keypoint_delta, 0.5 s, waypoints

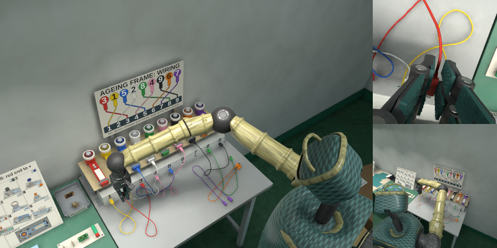R -263 1306 906, 2 100 -1, -85 1 -52, 12. Camera 1464, 1 68 73, 100 -2 0

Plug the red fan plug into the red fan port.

R433511538486500498508500509
